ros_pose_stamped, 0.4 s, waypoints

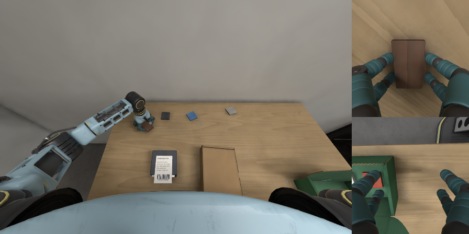R 53 -519 975, 0 0 -100, 2 100 0, 92, tips 19 -54 131, 19 54 131, -19 54 131, -19 -54 131. L 486 185 868, 0 0 -100, -69 72 0, 45, tips 19 29 130, 19 -32 131, -19 -32 131, -19 31 131. Base. Head 0 56. Camera 123 -2 1494, 56 0 -83, 0 -100 0
right_pose: {position: {x: 0.0533, y: -0.5194, z: 0.9749}, orientation: {x: -0.010, y: -1.000, z: -0.002, w: 0.001}}
right_gripper: {position: 0.0920}
right_thumb: {thumb_x: 0.0185, thumb_y: -0.0543, thumb_z: 0.1310}
right_index: {index_x: 0.0186, index_y: 0.0540, index_z: 0.1311}
right_middle: {middle_x: -0.0186, middle_y: 0.0541, middle_z: 0.1313}
right_ring: {ring_x: -0.0186, ring_y: -0.0541, ring_z: 0.1312}
left_pose: {position: {x: 0.4860, y: 0.1847, z: 0.8676}, orientation: {x: -0.371, y: 0.929, z: 0.001, w: 0.001}}
left_gripper: {position: 0.0446}
left_thumb: {thumb_x: 0.0190, thumb_y: 0.0289, thumb_z: 0.1305}
left_index: {index_x: 0.0186, index_y: -0.0320, index_z: 0.1309}
left_middle: {middle_x: -0.0186, middle_y: -0.0317, middle_z: 0.1310}
left_ring: {ring_x: -0.0186, ring_y: 0.0308, ring_z: 0.1308}
base: {forward: 0.0000, left: 0.0000, turn_left: 0.000}
head: {pan: -0.001, tilt: 0.978}

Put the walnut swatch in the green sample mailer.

right_pose: {position: {x: 0.0533, y: -0.5191, z: 0.9753}, orientation: {x: -0.010, y: -1.000, z: -0.002, w: 0.001}}
right_thumb: {thumb_x: 0.0185, thumb_y: -0.0546, thumb_z: 0.1307}
right_index: {index_x: 0.0186, index_y: 0.0546, index_z: 0.1309}
right_middle: {middle_x: -0.0186, middle_y: 0.0550, middle_z: 0.1309}
right_ring: {ring_x: -0.0186, ring_y: -0.0545, ring_z: 0.1311}
left_pose: {position: {x: 0.4783, y: 0.1819, z: 0.9548}, orientation: {x: -0.290, y: 0.957, z: 0.001, w: -0.001}}
left_gripper: {position: 0.0293}
left_thumb: {thumb_x: 0.0189, thumb_y: 0.0152, thumb_z: 0.1275}
left_index: {index_x: 0.0186, index_y: -0.0099, index_z: 0.1259}
left_middle: {middle_x: -0.0186, middle_y: -0.0107, middle_z: 0.1260}
left_ring: {ring_x: -0.0186, ring_y: 0.0112, ring_z: 0.1258}
base: {forward: -0.0001, left: -0.0001, turn_left: 0.000}
head: {pan: -0.003, tilt: 0.976}
